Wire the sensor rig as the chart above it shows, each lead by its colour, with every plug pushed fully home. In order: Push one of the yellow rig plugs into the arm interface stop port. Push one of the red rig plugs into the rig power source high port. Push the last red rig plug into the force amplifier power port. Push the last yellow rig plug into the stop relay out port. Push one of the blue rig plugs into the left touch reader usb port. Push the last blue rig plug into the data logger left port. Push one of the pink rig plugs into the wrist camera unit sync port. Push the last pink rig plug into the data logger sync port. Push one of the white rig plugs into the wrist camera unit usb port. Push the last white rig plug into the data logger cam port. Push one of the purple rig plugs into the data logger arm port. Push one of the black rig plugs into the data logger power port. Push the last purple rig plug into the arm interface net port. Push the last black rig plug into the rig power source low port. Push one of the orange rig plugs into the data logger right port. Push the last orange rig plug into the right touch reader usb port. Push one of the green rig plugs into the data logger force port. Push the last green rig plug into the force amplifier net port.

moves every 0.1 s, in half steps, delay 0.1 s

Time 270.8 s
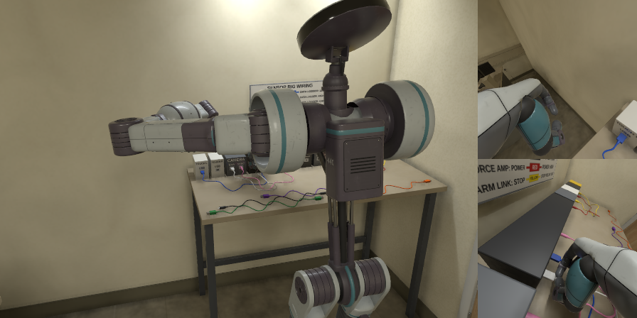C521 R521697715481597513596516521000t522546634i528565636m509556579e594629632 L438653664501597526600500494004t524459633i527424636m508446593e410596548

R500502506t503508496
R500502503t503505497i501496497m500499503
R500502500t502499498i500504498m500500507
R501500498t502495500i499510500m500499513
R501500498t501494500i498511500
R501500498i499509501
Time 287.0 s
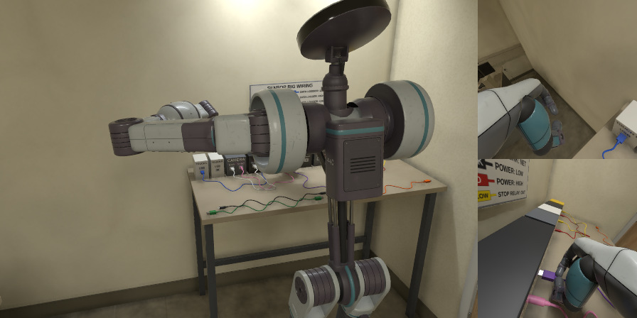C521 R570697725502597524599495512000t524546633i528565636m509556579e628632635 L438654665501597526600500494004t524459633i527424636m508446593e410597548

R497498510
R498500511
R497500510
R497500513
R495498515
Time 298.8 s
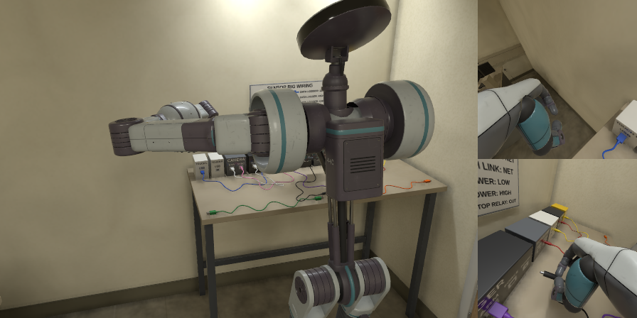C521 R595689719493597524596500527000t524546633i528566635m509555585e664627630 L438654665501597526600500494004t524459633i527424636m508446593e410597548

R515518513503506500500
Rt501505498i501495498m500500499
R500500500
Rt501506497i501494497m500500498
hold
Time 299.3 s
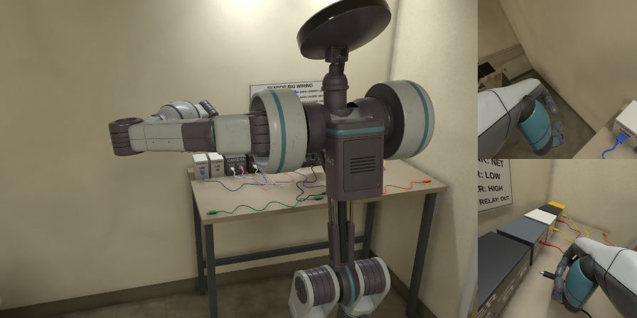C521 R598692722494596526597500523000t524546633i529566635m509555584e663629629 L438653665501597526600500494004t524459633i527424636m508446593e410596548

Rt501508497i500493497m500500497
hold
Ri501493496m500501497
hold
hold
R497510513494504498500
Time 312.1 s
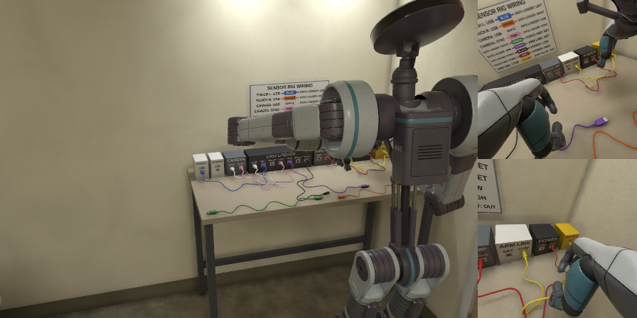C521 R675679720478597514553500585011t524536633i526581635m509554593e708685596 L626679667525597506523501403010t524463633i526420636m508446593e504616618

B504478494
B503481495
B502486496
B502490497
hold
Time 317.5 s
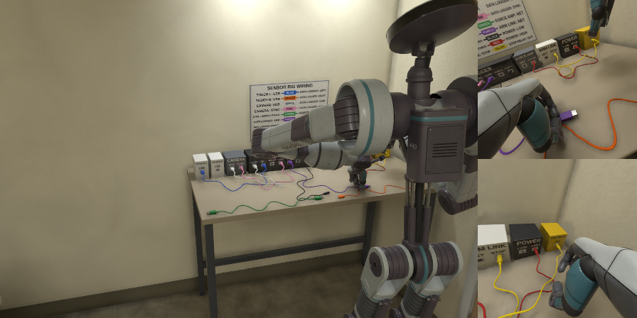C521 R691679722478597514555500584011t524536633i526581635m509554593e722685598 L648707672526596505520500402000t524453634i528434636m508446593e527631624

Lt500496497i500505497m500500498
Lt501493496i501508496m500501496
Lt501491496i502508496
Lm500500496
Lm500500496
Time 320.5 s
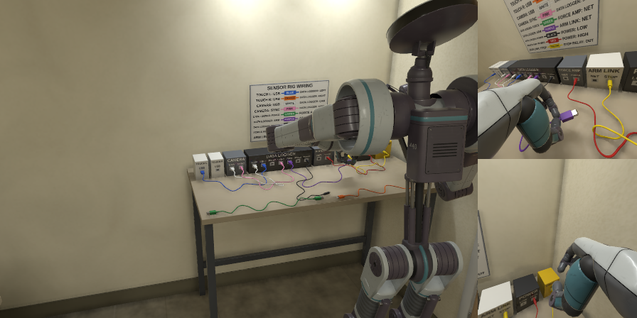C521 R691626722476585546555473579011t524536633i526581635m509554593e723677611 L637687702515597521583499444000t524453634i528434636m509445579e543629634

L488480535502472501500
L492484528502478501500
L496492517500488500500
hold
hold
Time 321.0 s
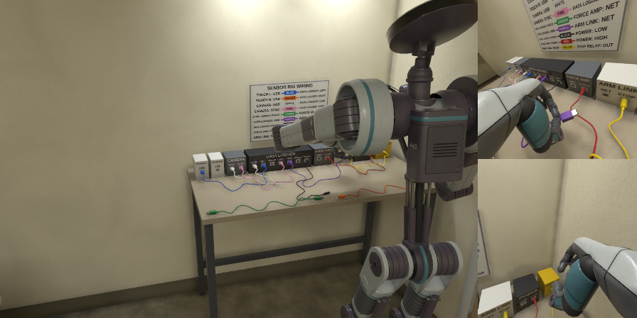C521 R691626722476585546555473579011t524536633i526581635m509554593e723677611 L634684710511597523592499460000t524453634i528434636m509445579e550629637

L498498499502500501500
hold
L500500500
B500499500
B498493500
B496485500
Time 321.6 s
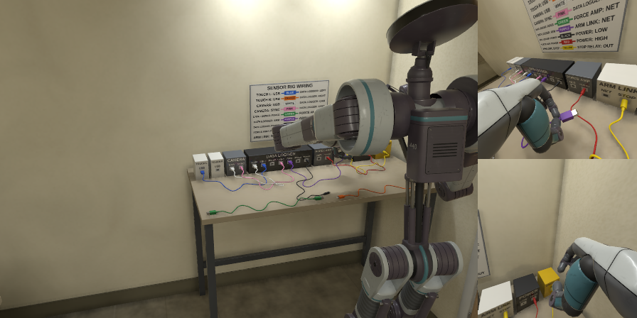C521 R691626722476585546555473579011t524536633i526581635m509554593e723677610 L634684710511596524592500460000t524453634i528434636m509445579e551629637

B494477500
B492471499
B491468499
B492469499
B493473500
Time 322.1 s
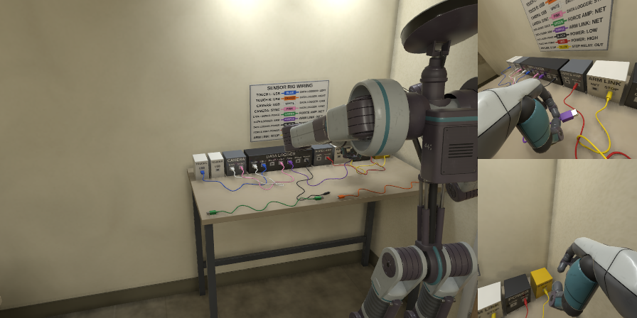C521 R704626720476585546555473579011t524536633i526581635m509554593e735677608 L647684708511596524592500460000t524453634i528434636m509445579e563629635

B495480500
B497489500
hold
hold
hold
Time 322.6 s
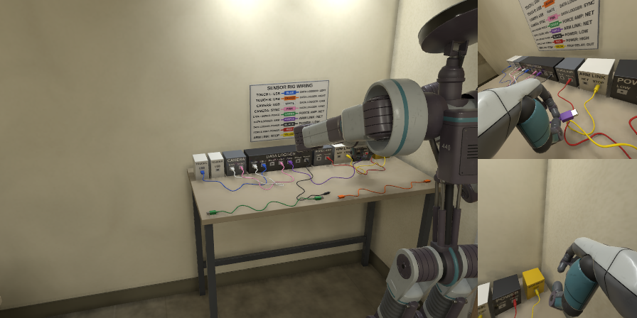C521 R714626718475585546555473579011t524536633i526581635m509554593e744677607 L657684706510597524592500460000t524453634i528434636m509445579e572629634

hold
hold
hold
hold
hold
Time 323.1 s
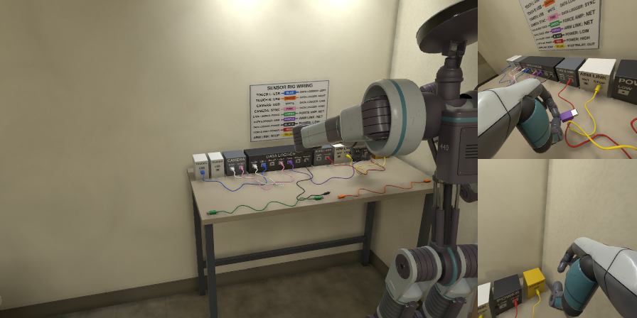C521 R713626719476585546555473579011t524536633i526581635m509554593e744677607 L656684706511596524592500460000t524453634i528434636m509445579e572629634

hold
hold
L497504513500490500500
L493510526500480500500
L489514538500472500500
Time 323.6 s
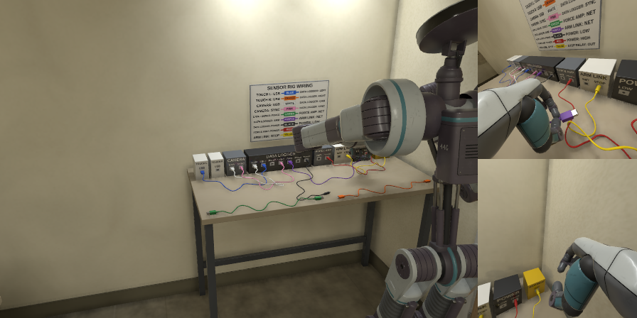C521 R712626719476585546555473579011t524536633i526581635m509554593e744677607 L655684707510596524592500462000t524453634i528434636m509445579e573629634

L485518545500466500500
L484518549500464500500
L485518551502462501500e559500514
L484516552502462501500
L485514551502462501500
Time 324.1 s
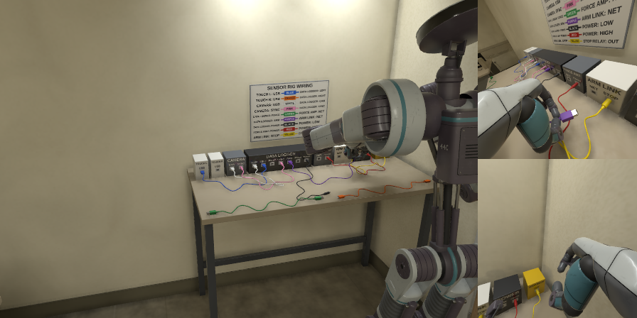C521 R712626719476585546555473579011t524536633i526581635m509554593e744677607 L651688719503597526600499491000t524453634i528434636m509445579e585632637

L486516544499466502500
L489514538502472501500
L490510531502478501500
L492508522502482501500
L495504512
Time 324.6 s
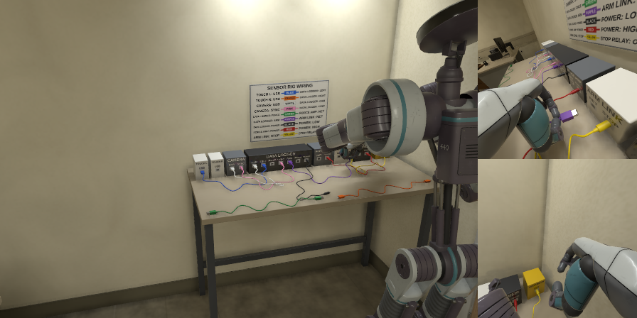C521 R713626719476585546555473579011t524536633i526581635m509554593e744677607 L648692730495597525598500519000t524453634i528434636m509445579e600631639

hold
L500500500
L500500500
hold
hold
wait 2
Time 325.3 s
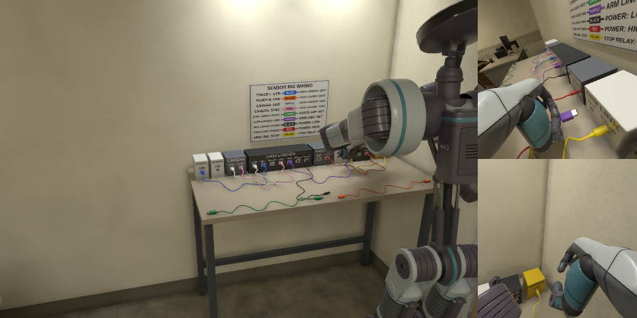C521 R713626719476585546555473579011t524536633i526581635m509554593e744677607 L647693731494597525597500523000t524453634i528434636m509445579e603630640

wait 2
L495510512499498502500
L489520525
L488524532496496502500
L490520533
L492512528499498502500e533478510
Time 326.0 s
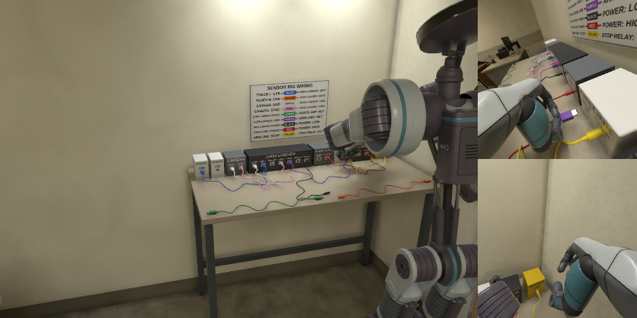C521 R712626719476585546555473579011t524536633i526581635m509554593e744677607 L645697736493597522597502525000t524453634i528434636m509445579e608630640

L493504520e521478510
L498498511e509486505
hold
hold
hold
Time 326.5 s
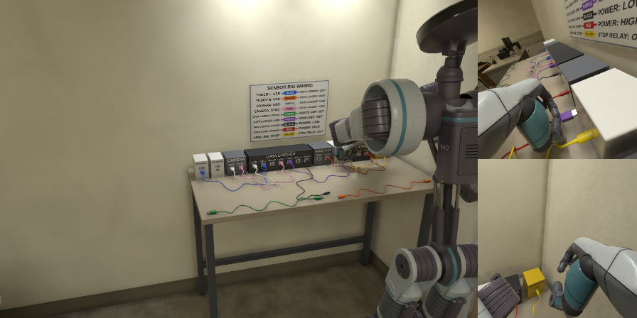C521 R713626719476585546555473579011t524536633i526581635m509554593e744677607 L644698740492597522597502525000t524453634i528434636m509445579e614626642

hold
hold
hold
L502500501
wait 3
L499500502
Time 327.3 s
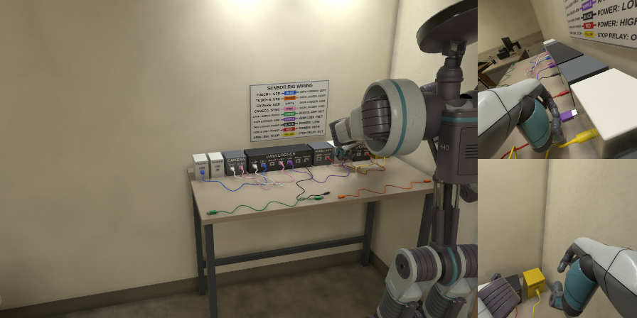C521 R713626719476585546555473579011t524536633i526581635m509554593e744677607 L645698740492597522597502525000t524453634i528434636m509445579e614626642

L497500503e499490504
L496500505e500486506
L496498507e503486505
L498500506e507492504
L500500506e506496502
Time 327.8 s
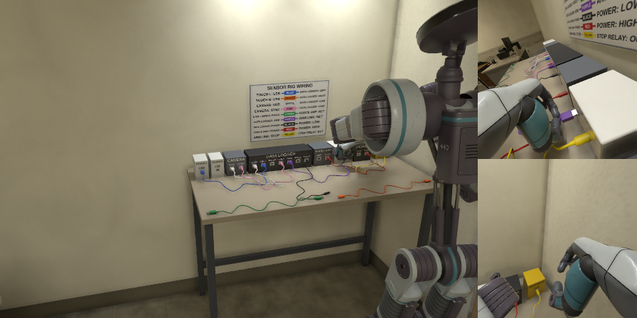C521 R713626719476585546555473579011t524536633i526581635m509554593e744677607 L644698741492597523597502525000t524453634i528434636m509445579e614624643

Le504498501
hold
L499500502
hold
hold
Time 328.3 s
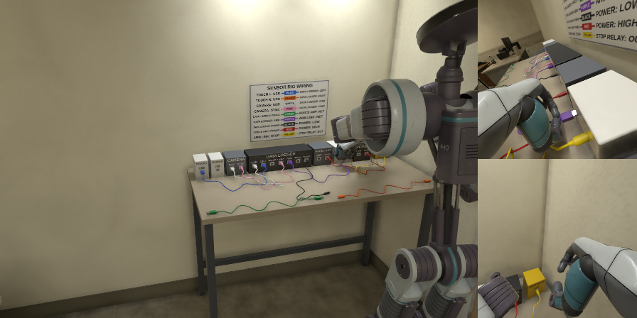C521 R713626718476585546555473579011t524536633i526581635m509554593e744677607 L644698742492597522597502525000t524453634i528434636m509445579e615623643

L502498501
L503498503
L502498507
L501500508
L499498510
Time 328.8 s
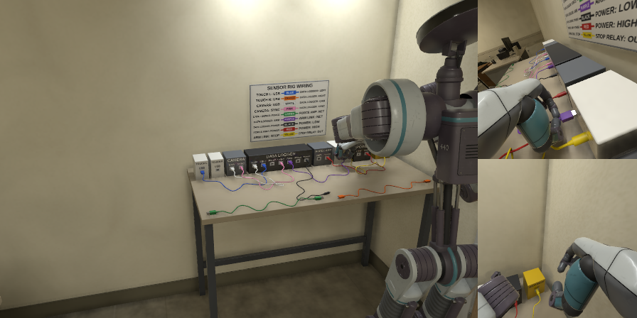C521 R713626718476585546555473579011t524536633i526581635m509554593e744677607 L644698742492597522597502525000t524453634i528434636m509445579e616623643

L498500511
L498500511
L498500511
L497500513
L497500516
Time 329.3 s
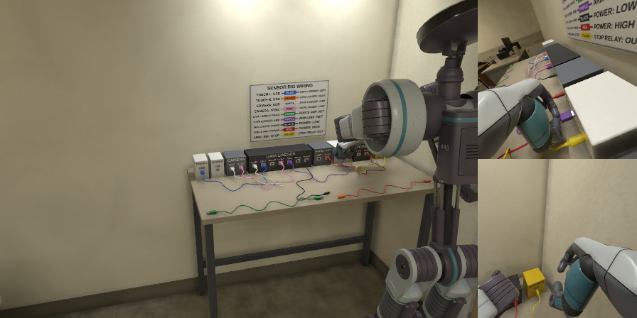C521 R713626718476585546555473579011t524536633i526581635m509554593e744677607 L644697744492597522597502525000t523453634i528434637m509445579e618622643

hold
L499500510
L498500509
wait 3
L499500504t501496498i500505497
L499500502t501500500i500501500
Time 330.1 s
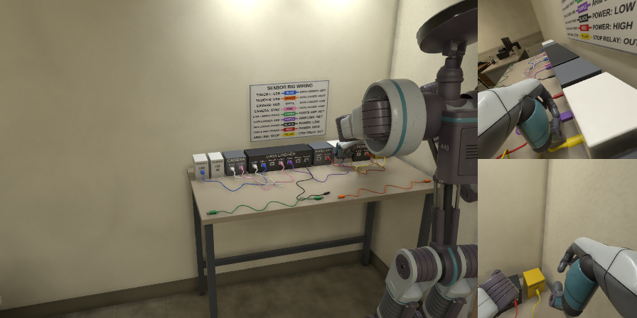C521 R713626718476585546555473579011t524536633i526581635m509554593e744677607 L644697745492597523597502525000t523453634i528434637m509445579e620622643

L500502500t500501500i500499500
L501502498
L503502497t500502500i500498500
Lt500502500i500498500
Lt500505500i500493500m500500501
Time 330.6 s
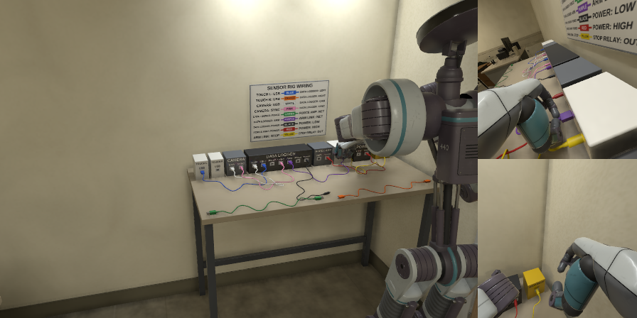C521 R713626719476585546555473579011t524536633i526581635m509554593e744677607 L644697744492597523597502525000t523454634i528433637m509445579e619622643

L500498500t501507499i499490499m500501507
L500494500t501509499i498489499m500502509
L498486499m500501509
L498474496t501502500m500499507
L497462492m500499505e462478510
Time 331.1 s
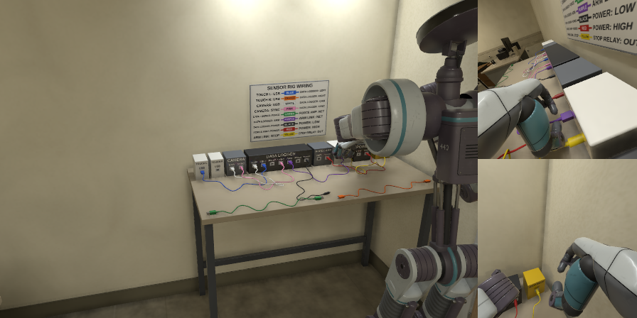C521 R713626719476585546555473579011t524536633i526581635m509554593e744677607 L644697744492597523597502525009t523464633i526421636m509447587e618622643

L492462472500506500500e423476510
L485466447500514500500e390488503
L475474425498520499500e364504489
L466476410498524499500e361508478
L459486401498530499500e357506470
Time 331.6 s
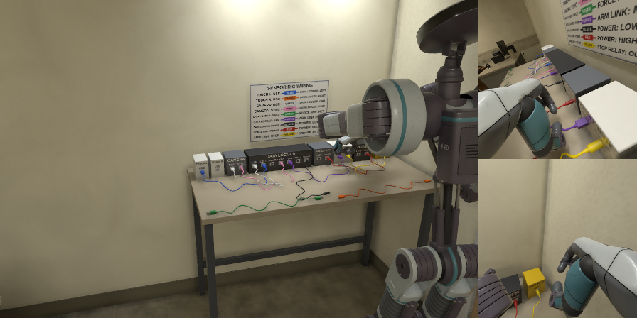C521 R713626719475585546555473579011t524536633i526581635m509554593e744677607 L641687735494597525599502517010t524463633i526420636m509446592e596619644

L454488403498534499500
L449490403496536499500
L449492403496536499500e373490451
L449490403497534500500e381484448
L450492402498534499500e388482443
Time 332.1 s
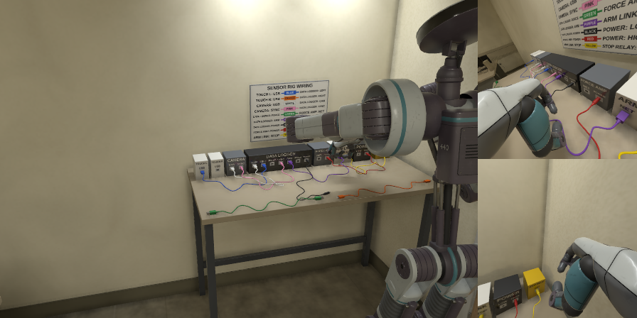C521 R713626719475585546555473579011t524536633i526581635m509554593e744677607 L630684710501597526599502487010t524463633i526420636m509446592e561619633

L451492400498534499500e392482439
L454492400496534499500e399480434
L457490400496532499500e404480431
L457490400498532499500e408476426
L457494403498532499500e412476424
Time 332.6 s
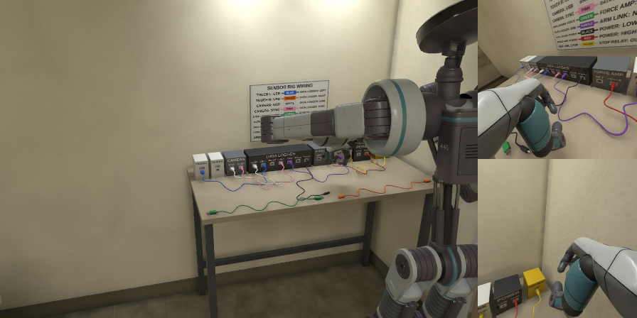C521 R712626719475585546555473579011t524536633i526581635m509554593e744677607 L618681684509597524591502459010t524463633i526420636m509446592e534614618

L459492409498530499500e419476422
L466490423498526499500e432476428
L471492436498520499500e446480437
L483496459498514499500
hold
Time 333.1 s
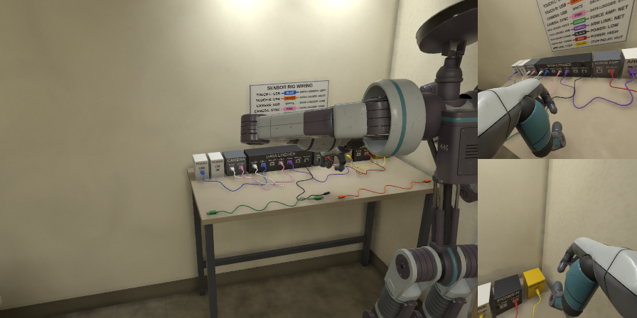C521 R712626718475585546555473579011t524536633i526581635m509554593e744677607 L609679662515597521578501438010t524463633i526420636m509446592e515608599

L500500500
L500500503
hold
B501503497
B503510490
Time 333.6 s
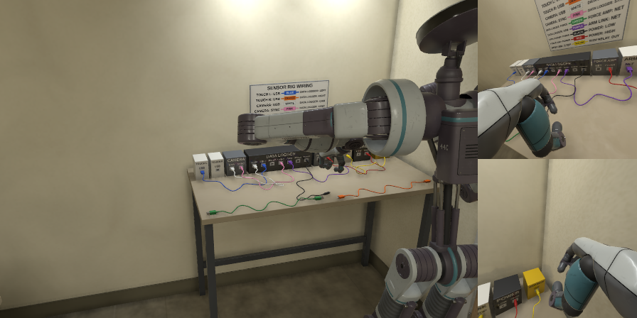C521 R713626719476585546555473579011t524536633i526581635m509554593e744677607 L608679660516597520577501436010t524463633i526420636m509446592e513608597

B506519481
B509526474
B511530470
B511530470
B510526474
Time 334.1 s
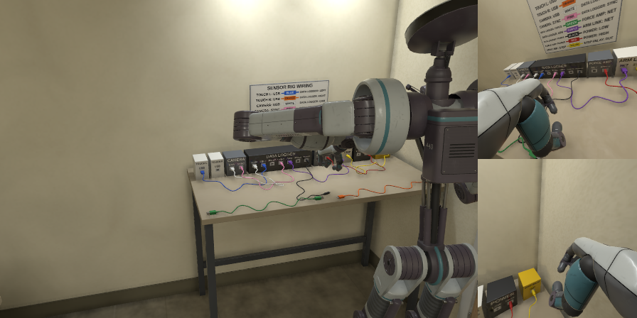C521 R715626717479585548561473575011t524536633i526581635m509554593e739677604 L607679666517597519572501431010t524463633i526420636m509446592e508608609

B507518481
B503509490
hold
hold
hold
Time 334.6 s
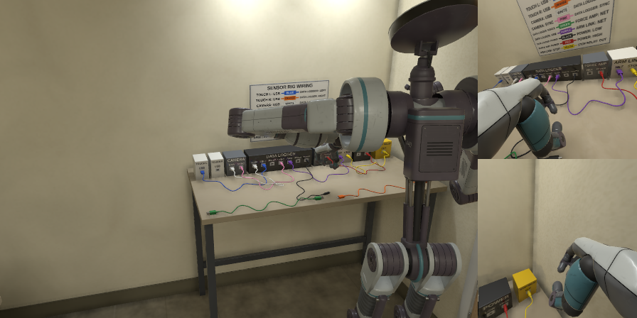C521 R717626717482585549565473571011t524536633i526581635m509554593e734677602 L606679672519597518568500426010t524463633i526420636m509446592e504607621

hold
hold
hold
hold
hold
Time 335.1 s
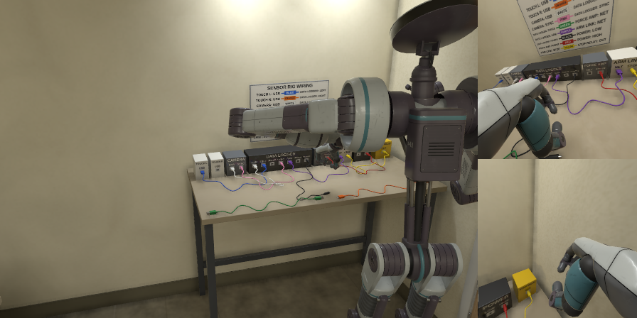C521 R717626716482585549565473571011t524536633i526581635m509554593e734677602 L606679671519597518568500427010t524463633i526420636m509446592e504608620

L490518481500506500500i500501500
L479538463500512500500t500499500
L466556444500518500500
L461560438500522500500e450504433
L463560436498522499500e452500433
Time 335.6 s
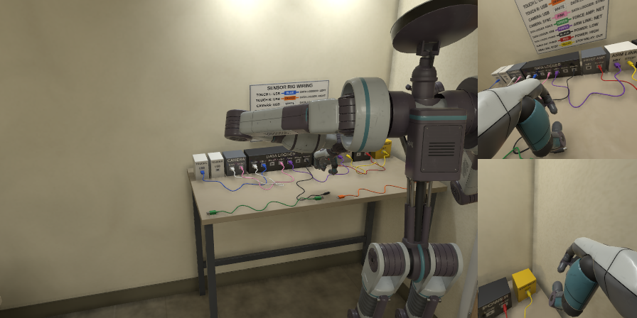C521 R718626716482585549565473571011t524536633i526581635m509554593e734677601 L603685665519597516562501422009t524463633i526421636m509446592e499609614

L469554444500518497500e458498438
L475544455500514497500
L481532467500512500500
L487520481
hold
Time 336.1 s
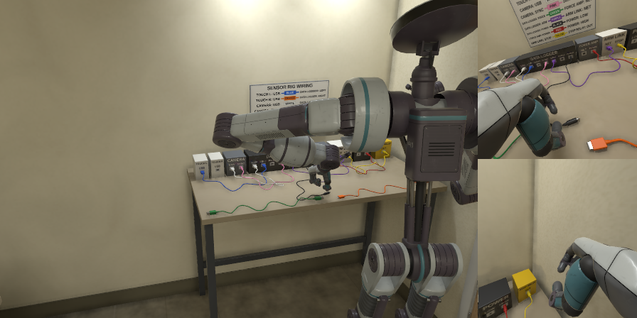C521 R718626716482585549565473571011t524536633i526581635m509554593e734677602 L596698652522597513550500413008t524462633i526421636m509446592e490609600

hold
hold
hold
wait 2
L509512508
L518526516500502500500
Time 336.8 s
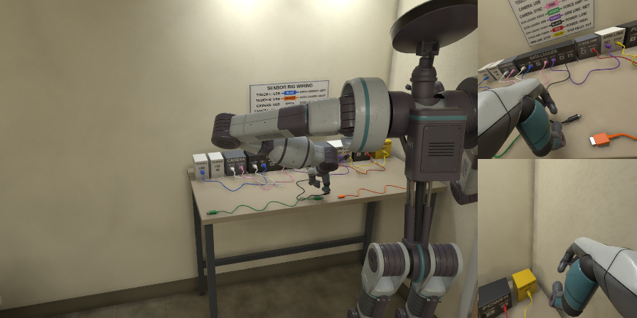C521 R717626716482585549565473571011t524536633i526581635m509554593e734677602 L595699651522597513549500413008t524462633i526421636m509446592e489609599

L520538517
L517540514
L509534508501500498500e512514513
L504526501
L500512500
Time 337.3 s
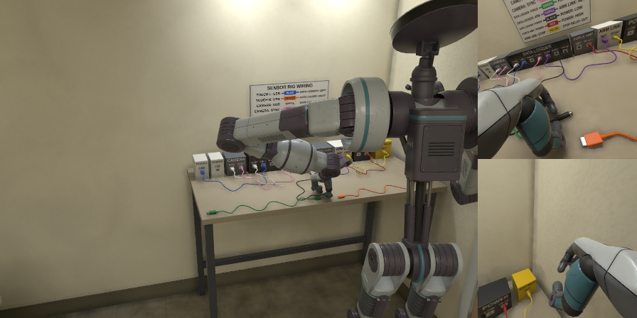C521 R718626716482585549565473571011t524536633i526581635m509554593e734677602 L599708654523597513548500412008t524462633i526421636m509446592e494615604

hold
L498504499
hold
Li500502500
L498502499t500497501i501505500
L498498499
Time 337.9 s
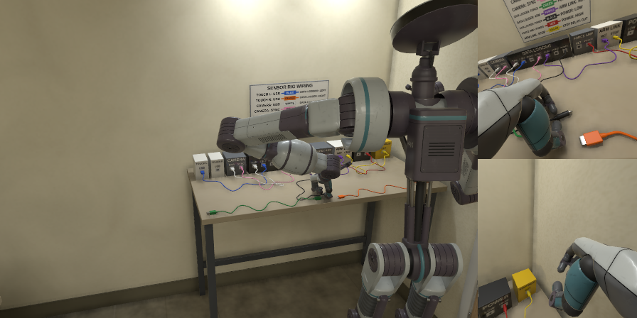C521 R718626716482585549565473571011t524536633i526581635m509554593e734677601 L599708654523596513548500412007t525461633i526422635m509446592e494615604

Li500505500
Lt499497500i500505500
Lt499497500i500505500
Lt500497500i501505500
Lt500496500i501505500
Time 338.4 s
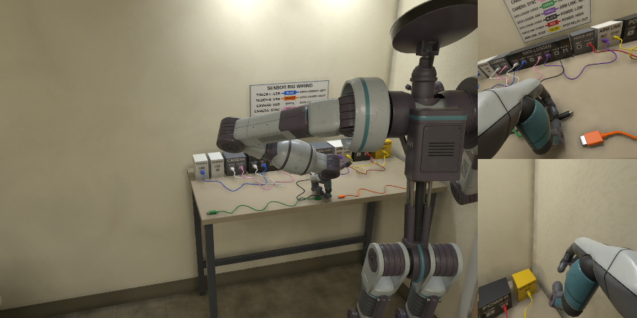C521 R718626716482585549565473571011t524536633i526581635m509554593e734677601 L599708654523596513548500412000t524457633i527430635m509446592e494615603

Lt500496500i501505500
Lt500501500i500501500
Lt500498498i500502498
Lt501495497i501505496m500500496
Lt501492496i501507496
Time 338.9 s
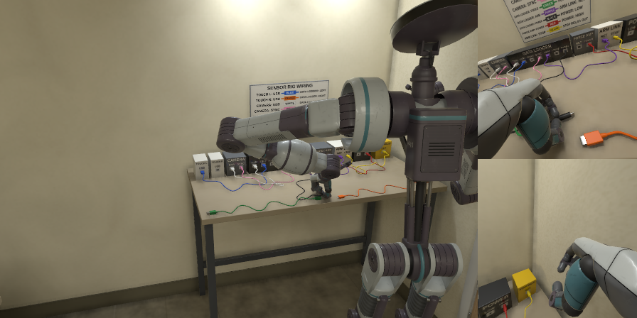C521 R718626716482585549565473571011t524536633i526581635m509554593e734677601 L599708654523596513548500412000t524456633i528433635m509446592e494615603

R500500494 L502496501m500500496
R498500472 L503480503t501495498i501504498m500500496
R496500446 L506460505498498499500t500497499i500502499m500500496
R493498423 L514440515498494499500m500500496e506480518
R492498411 L525426527498488499500m500500496e518480537
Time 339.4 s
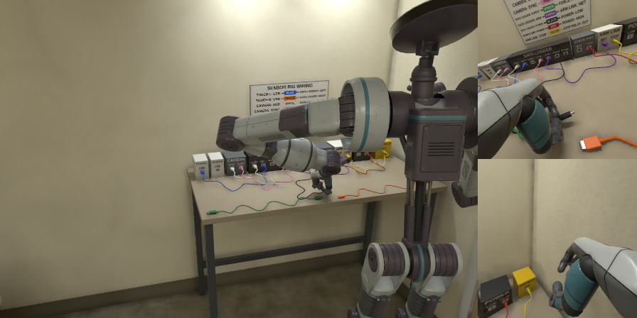C521 R717626709482585549565473571011t524536633i526581635m509554593e735679599 L600703655523596513549499413000t524454633i528434635m509446585e493613603

R492500417 L539416541496484499500i501503499m500500496e533482557
R496502434 L548420552496480499500t501496498i501504498e546486569
R497504463 L560440565495472496500t501495498i501505498m500499497e569500586
R498500487 L569460576494466495500t501494497e586514593
L576480581494464495500t501493497i501506497e599524593
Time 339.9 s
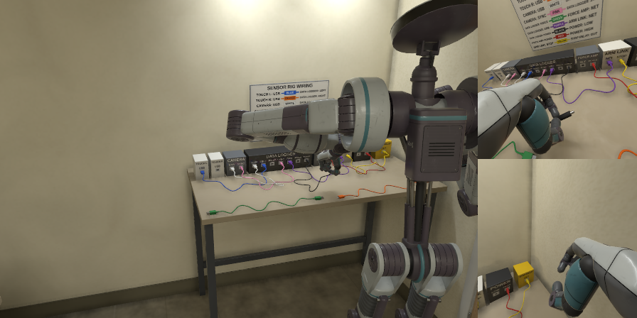C521 R716626692482585550565472571011t524536633i526581635m509554593e736683589 L611684667524596514564496424000t524454633i528434635m509445580e502610617

L579488583495462496500t501492497i501507497m500499499e604526587
L579492583497462495500e607526579
R501500498 L578494581495464493500i501507496e607526569
L577494582495464493500t501492496i502508496e608524561
L576494584497464495500e611520556
